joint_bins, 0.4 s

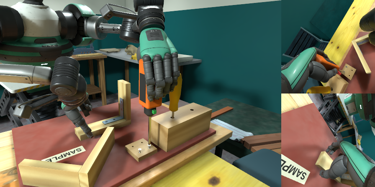R joints 84 45 -84 91 -60 85 53, 446 -101 35, 11 35 -93, -95 31 0, 62, tips 15 8 125, 24 85 126, 6 85 125, -10 40 66, -21 39 59. L joints 95 10 -71 63 74 -68 3, 646 -59 181, 0 3 -100, -69 73 3, 32, tips 29 -27 123, 18 -77 125, 3 -71 125, -12 -68 122, -28 -71 109. Torso joints 194. Base. Camera 862 -392 312, -55 76 -33, 81 59 0

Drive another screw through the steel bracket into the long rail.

128 128 128 128 128 128 128 166 128 128 128 128 128 128 128 128 128 128 128 128 128 128 128 128 128 128 128 128 128 128 46 128 128 128 128 128 128 128 128 128 128 128 128 128 128 128 128 128 128 128
